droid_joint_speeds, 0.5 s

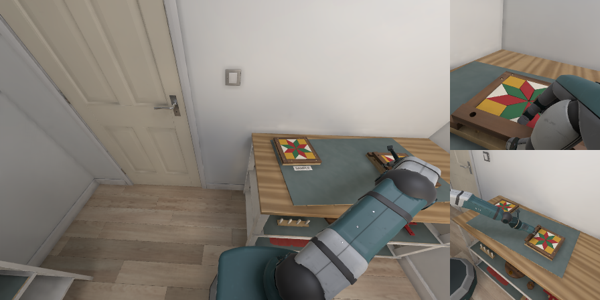R joints 54 60 58 9 45, 567 -651 68, 57 -7 -82, 2 -99 10, 10, tips 15 28 124, 15 62 126, 7 43 69. Torso joints 546. Base. Camera 21 177 680, 71 4 -71, 6 -100 0

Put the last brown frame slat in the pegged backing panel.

[-0.11, -0.02, 0.17, -0.04, 0.22, 1.00, 0.000, 0.000, 0.000, 0.000, 0.000, 0.000, 0.000, 0.000, 0.000, 0.000, 0.000, 0.000, 0.000]
